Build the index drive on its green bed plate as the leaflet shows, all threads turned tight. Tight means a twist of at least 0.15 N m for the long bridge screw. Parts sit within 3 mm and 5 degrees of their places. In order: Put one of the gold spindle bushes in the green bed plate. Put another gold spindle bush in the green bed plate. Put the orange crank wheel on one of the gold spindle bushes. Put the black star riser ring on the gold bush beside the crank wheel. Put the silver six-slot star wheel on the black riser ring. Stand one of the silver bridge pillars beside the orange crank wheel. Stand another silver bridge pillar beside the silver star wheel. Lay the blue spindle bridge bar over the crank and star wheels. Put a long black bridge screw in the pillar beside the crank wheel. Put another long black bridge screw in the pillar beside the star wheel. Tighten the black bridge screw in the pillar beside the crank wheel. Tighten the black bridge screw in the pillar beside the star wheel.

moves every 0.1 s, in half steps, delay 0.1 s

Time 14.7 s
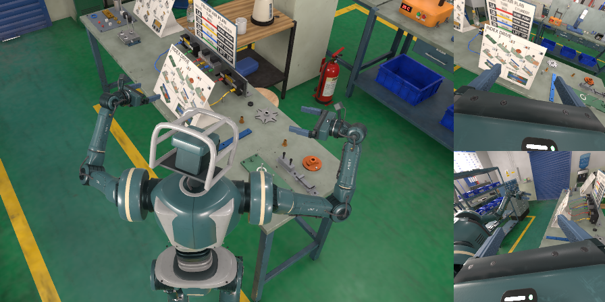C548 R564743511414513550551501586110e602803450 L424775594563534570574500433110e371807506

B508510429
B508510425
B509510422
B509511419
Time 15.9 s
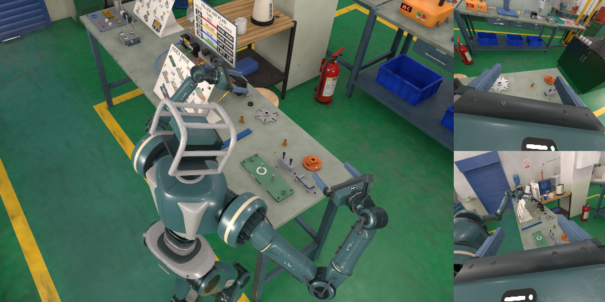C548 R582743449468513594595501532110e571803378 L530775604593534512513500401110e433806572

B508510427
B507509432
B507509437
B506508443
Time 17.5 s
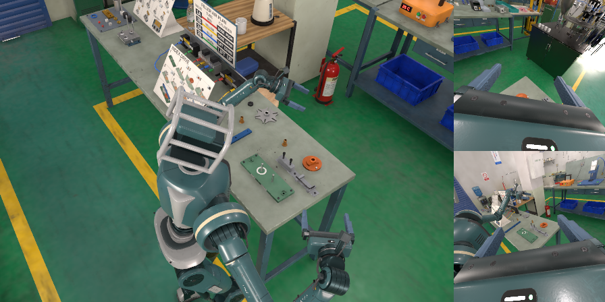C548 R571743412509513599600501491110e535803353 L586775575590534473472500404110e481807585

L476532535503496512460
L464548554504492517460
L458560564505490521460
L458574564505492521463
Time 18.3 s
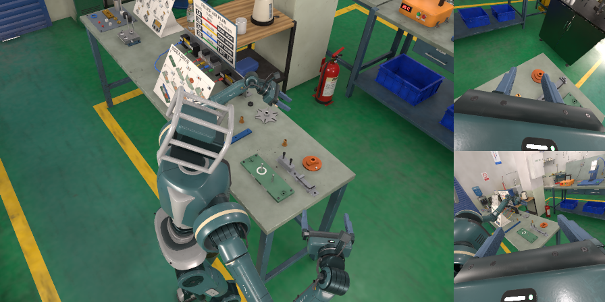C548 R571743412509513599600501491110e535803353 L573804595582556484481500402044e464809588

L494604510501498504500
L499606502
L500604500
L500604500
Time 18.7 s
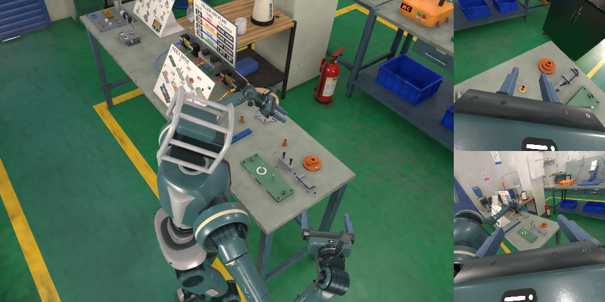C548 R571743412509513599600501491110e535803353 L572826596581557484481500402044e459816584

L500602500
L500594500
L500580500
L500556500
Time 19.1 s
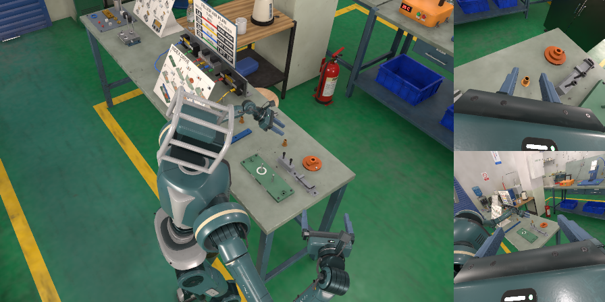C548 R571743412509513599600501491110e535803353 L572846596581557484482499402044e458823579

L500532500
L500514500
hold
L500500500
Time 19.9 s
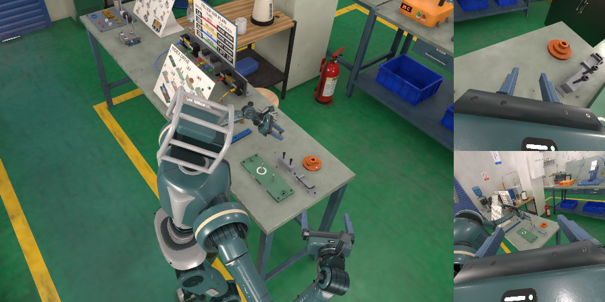C548 R571743412509513599600501491110e535803353 L571850598581557485482500402044e457823578

L481498540
L482500533
L486500526
L493500514
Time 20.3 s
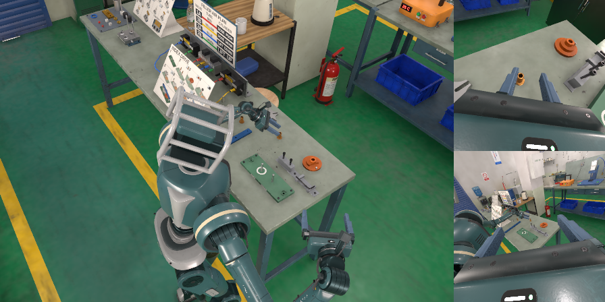C548 R571743412509513599600501491110e535803353 L567850605580557485482500402044e457822579

hold
hold
L500500502
hold
L500500500
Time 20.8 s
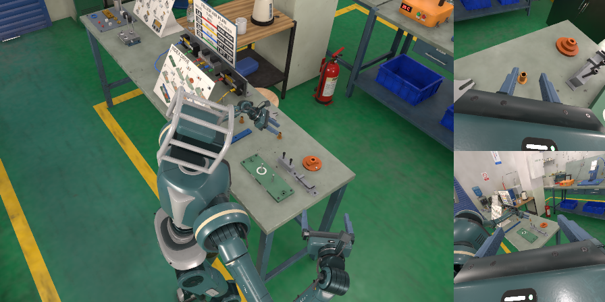C548 R571743412509513599600501491110e535803353 L567850606580558485482500402044e457822579

L502502500498498500490
L509520502
L517538504500500500486
L522548505
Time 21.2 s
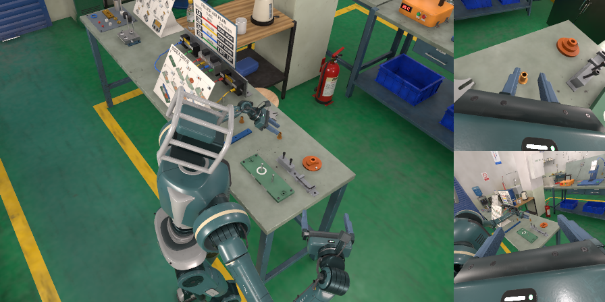C548 R571743412509513599600501491110e535803353 L568853606580558485482499402030e460823578

L520546505
L514532505
L509520502
hold
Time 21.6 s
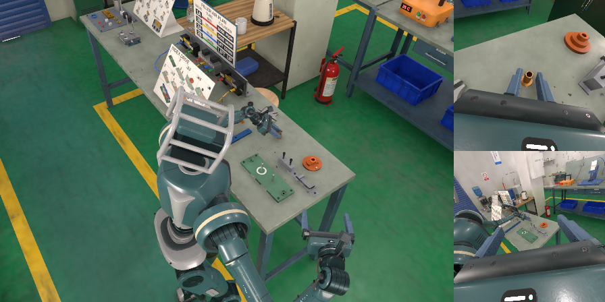C548 R571743412509513599600501491110e535803353 L572861607580557485482499402028e465825576

hold
hold
L498500500500500500472
hold
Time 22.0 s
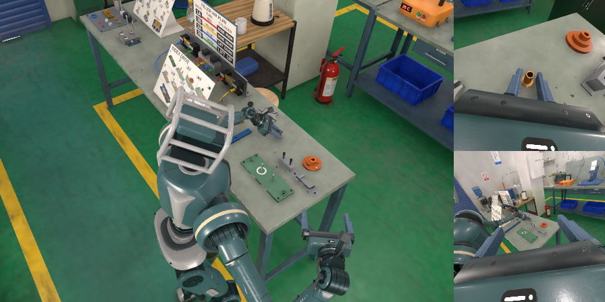C548 R571743412509513599600501491110e535803353 L572861607580557485482499402028e465825576

L500500500
hold
hold
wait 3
L499478494
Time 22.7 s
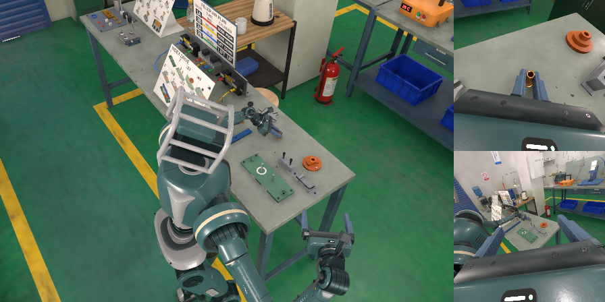C548 R571743412509513599600501491110e535803353 L572861607580557485482499402015e465825576

L494456485
L480450462
L467458434e438502499
L461468417
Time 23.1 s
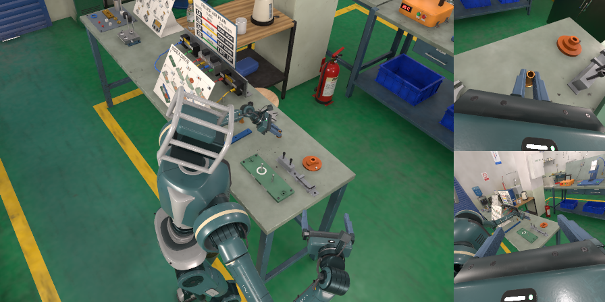C548 R571743412509513599600501491110e535803353 L568853599580558485482499402015e456824578

L459474411
L459478409
L459478409
L459478409
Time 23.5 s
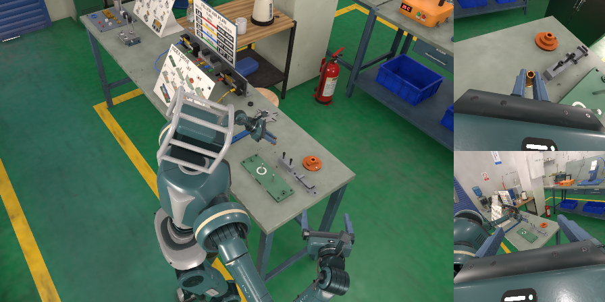C548 R571743412509513599600501491110e535803353 L559847580580558485482499402015e442824576

L459478409
L459480409
L459480411
L463480417
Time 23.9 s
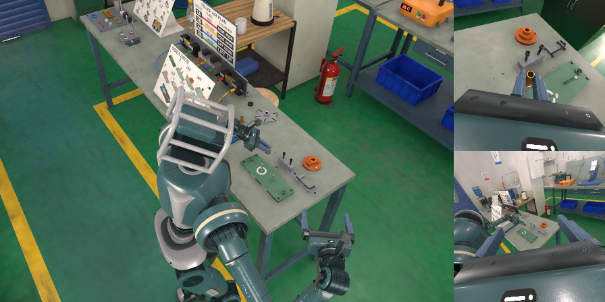C548 R571743412509513599600501491110e535803353 L550843561580557485482499402015e432825571

L467484426
L477500448
L487516472
L495516489
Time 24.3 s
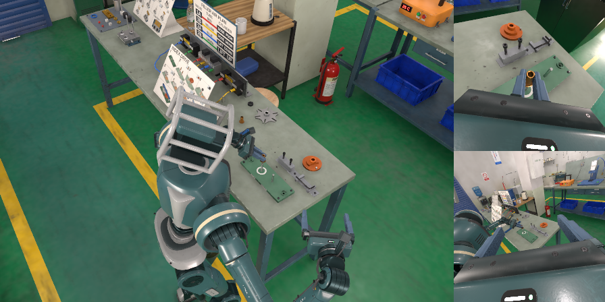C548 R571743412509513599600501491110e535803353 L545842550580557485482499402015e428828566

L500508498
hold
hold
L500500500
hold
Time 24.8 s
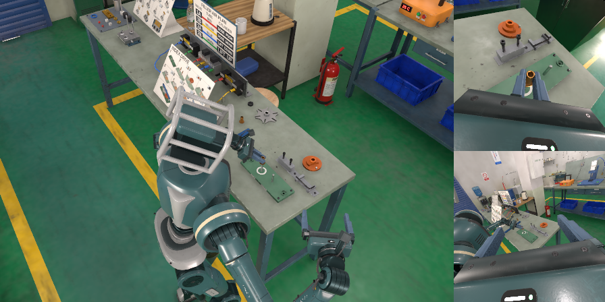C548 R571743412509513599600501491110e535803353 L545843549580557485482499402015e428828565

hold
L500502498
L500504498
L500508498
L500512500
L500512500
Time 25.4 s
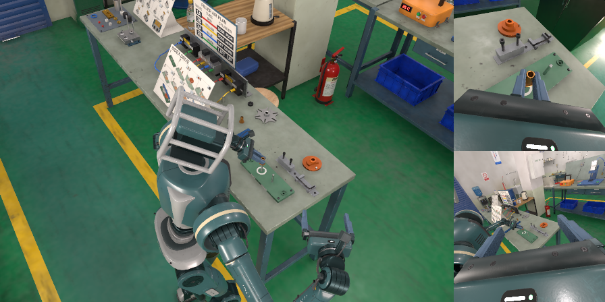C548 R571743412509513599600501491110e535803353 L545845549580557485482499402015e427828565

L500510500
L500508500500500502500
hold
hold
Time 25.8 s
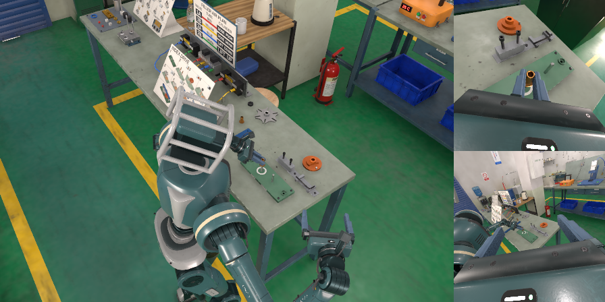C548 R571743412509513599600501491110e535803353 L545846549580558485482499402015e427829564

hold
L500518500
L500538500
L500546500
L500544500
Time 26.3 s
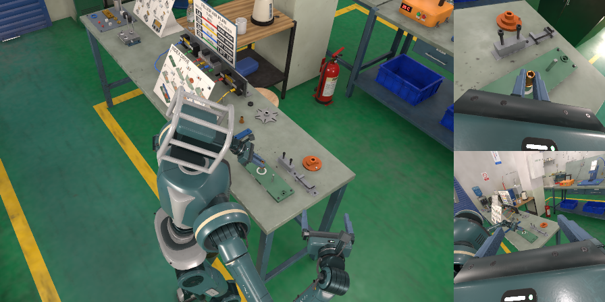C548 R571743412509513599600501491110e535803353 L545853549580558485482499402015e427830562

L500534500
L498522500
L498510500
hold
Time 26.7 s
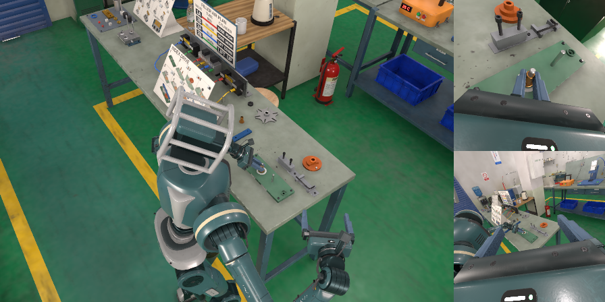C548 R571743412509513599600501491110e535803353 L545858549580558485482499402015e426830561

hold
L500502500500500500510
L500502500500500500509
hold
hold
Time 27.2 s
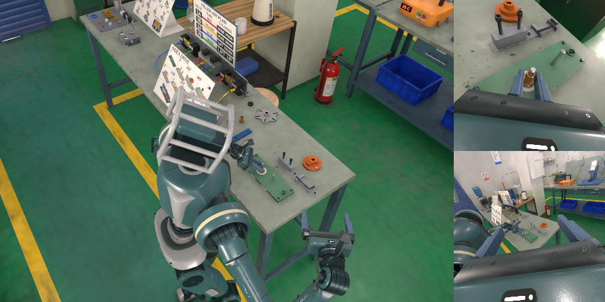C548 R571743412509513599600501491110e535803353 L545858549580558485482499402024e426831561

L494488501
L483466506500498500500
L471452526499492502503
L465450556499482504500
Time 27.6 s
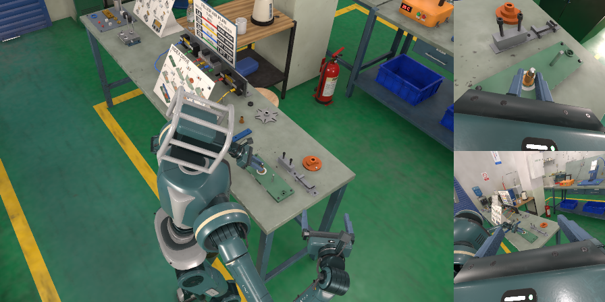C548 R572743412509513599600501491110e535803353 L542853550581558486483499401024e423828562

L467462581499472504506
L472482594497466505500
L478498600497464505504
L479504604500464506500
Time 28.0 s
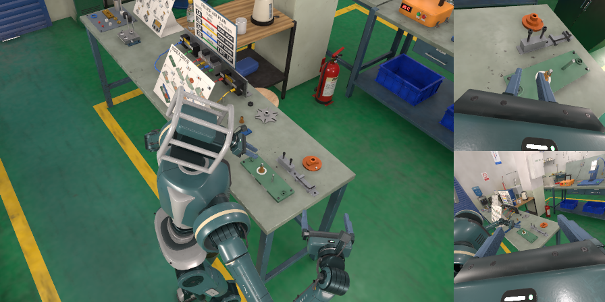C548 R571743412509513599600501491110e535803353 L536847567580561501504497400035e418825561

L477504605500464506504
L477504605498462507500
L476502603498462507503e514506505
L476502601500464506500e515504509
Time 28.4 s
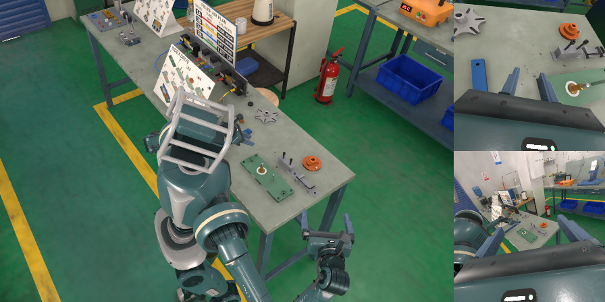C548 R571743412509513599600501491110e535803353 L531848590573564521531496405042e420827561

L474502603500464506500e519506510
L474504603498462507500e526506512
L476502601497462505500e529504515
L473502599499464504500e532504519
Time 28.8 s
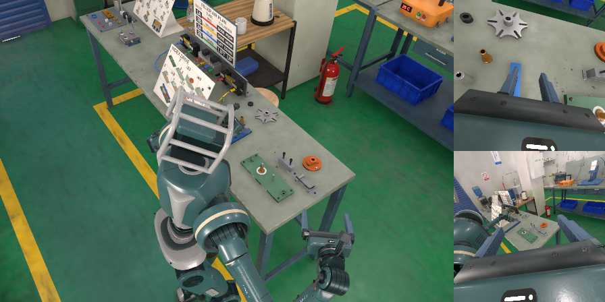C548 R571743412509513599600501491110e535803353 L526849612562568539555497417042e425828564

L474502593500466506500
L477502582500470506500
L485502562499478504500
L491502537500486502500
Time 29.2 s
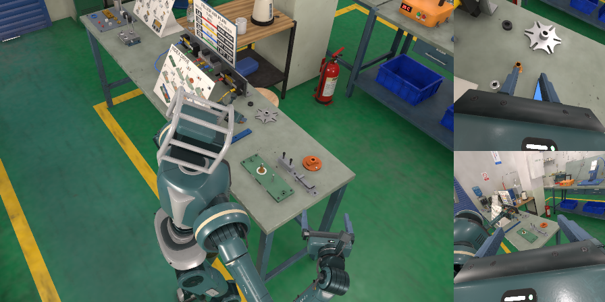C548 R571743412509513599600501491110e535803353 L521849631549571551573499432042e431828568

L494500518500492502500
L497500505
hold
hold
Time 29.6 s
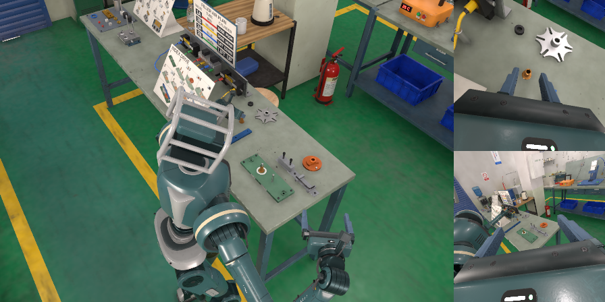C548 R571743412509513599600501491110e535803353 L520849634545571553576499436042e432828568

L506520507502500500491
L512540516502500500486
L515552519
L514548515500502500500
L511536510
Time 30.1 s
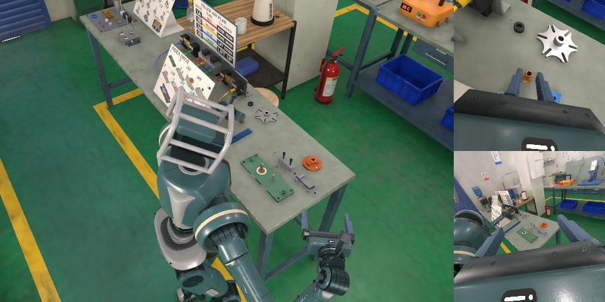C548 R572743412509513599600501491110e535803353 L522858637546571554576500435028e435829568

L506520507
L503510503
hold
hold
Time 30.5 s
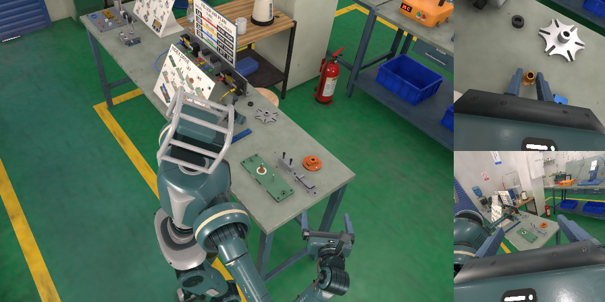C548 R571743412509513599600501491110e535803353 L524862639546571553576500435028e437830568

L500498500500500500472
hold
hold
hold
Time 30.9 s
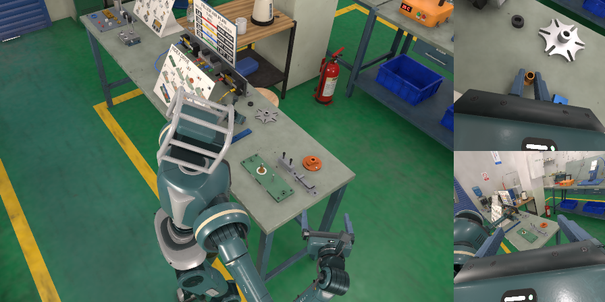C548 R571743412509513599600501491110e535803353 L524862639546571553576500435015e437830568

hold
hold
L502474493500502500500
L507452480500506498500
L518454448500518500500
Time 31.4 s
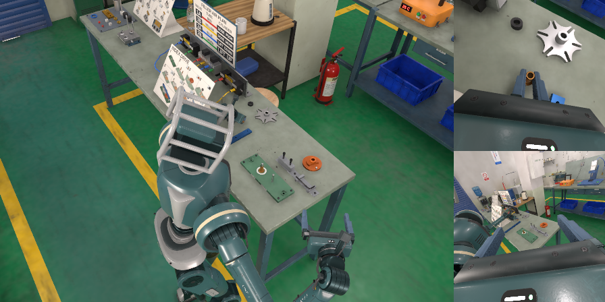C548 R571743412509513599600501491110e535803353 L524857637547571552575499433015e436829569

L530468414500532500500
L536478398500538500500
L537484394500538500500
L537488392500538500500
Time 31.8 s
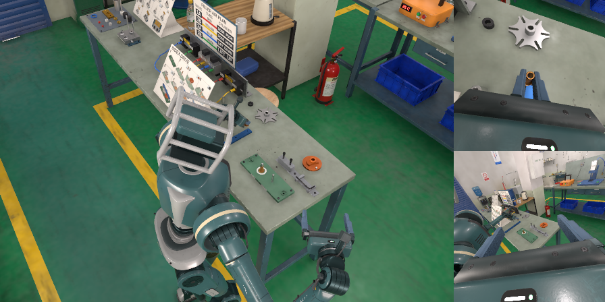C548 R571743412509513599600501491110e535803353 L531851617559571540556500417015e431827568

L535486392500540500500
L534486390498540500500
L534486390498540500500
L537486392500538500500
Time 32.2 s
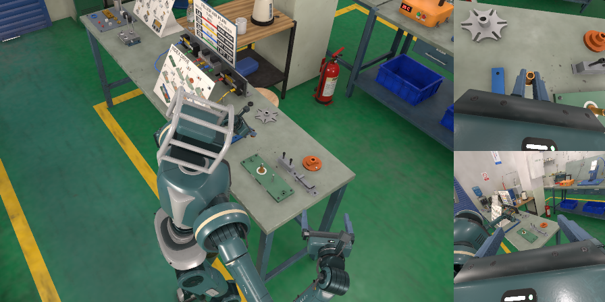C548 R571743412509513599600501491110e535803353 L538848593567571521530500405015e429826569

L535486392500538498500
L535486392500540498500
L534486390500540500500
L532486391500538500500
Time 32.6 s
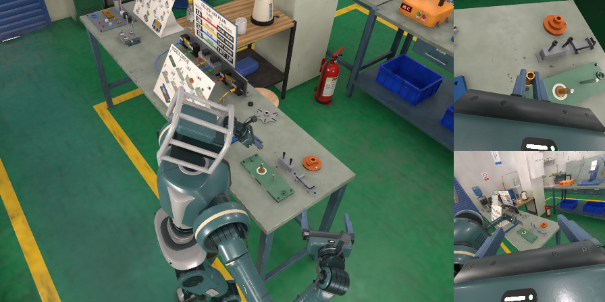C548 R571743412509513599600501491110e535803353 L545845570571571501502500400015e434826571

L530486391498538500500
L530484391498538500500
L531486393500538500500
L530486398500538500500
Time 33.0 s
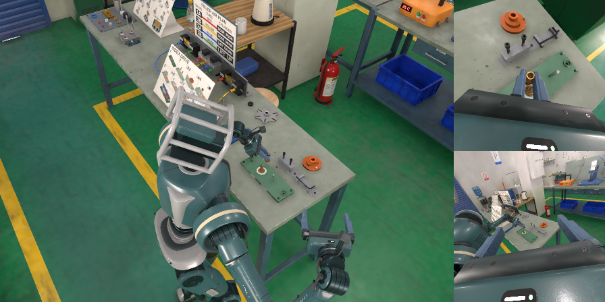C548 R571743412509513599600501491110e535803353 L552842547568571482474500403015e445828572

L525490409498534500500
L517502436498522500500
L510516465500512500500
L503516487500506500500
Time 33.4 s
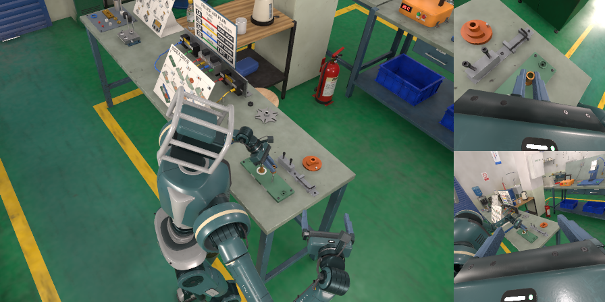C548 R572743412509513599600501491110e535803353 L556842533564571470458500409015e454831571

hold
L500502500
hold
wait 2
L500502500500500498500
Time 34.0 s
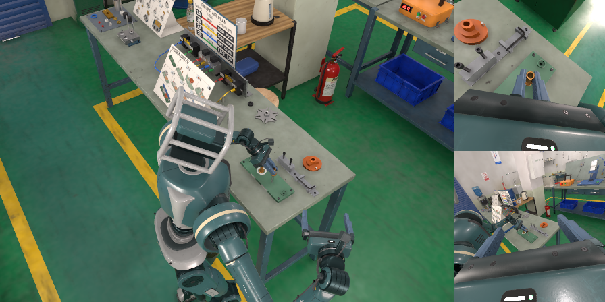C548 R571743412509513599600501491110e535803353 L556843532563571469457499410015e454831570

L500506500
L498510500
L500512500
L500512500
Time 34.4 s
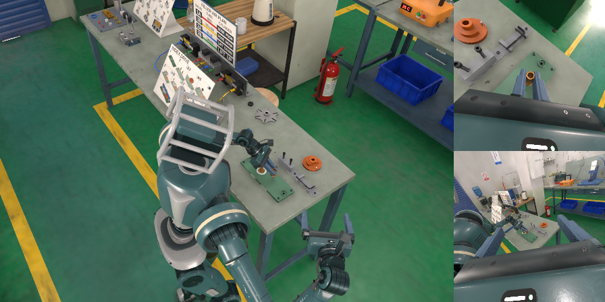C548 R571743412509513599600501491110e535803353 L556845532564570469457500410015e453831570

L500510500
hold
hold
hold
